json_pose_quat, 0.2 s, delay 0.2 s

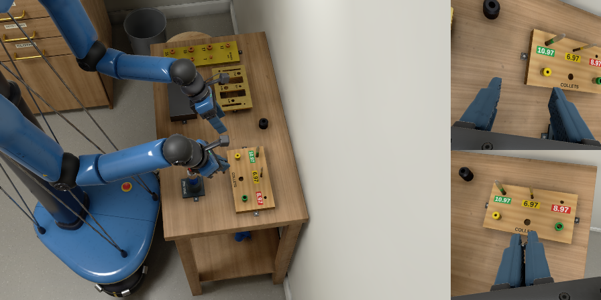R 569 -69 177, 44 32 -84, 59 -81 0, 8. L 536 103 135, 47 -13 -87, 23 -94 26, 60. Base. Camera 693 -716 1398, -9 49 -87, 99 14 -2
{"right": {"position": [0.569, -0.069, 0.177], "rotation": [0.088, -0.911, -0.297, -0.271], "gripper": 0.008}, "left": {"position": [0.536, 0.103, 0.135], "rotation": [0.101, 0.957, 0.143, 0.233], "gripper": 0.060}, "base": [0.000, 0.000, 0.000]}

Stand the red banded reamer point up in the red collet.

{"right": {"position": [0.484, -0.071, 0.209], "rotation": [0.094, -0.905, -0.317, -0.267], "gripper": 0.000}}
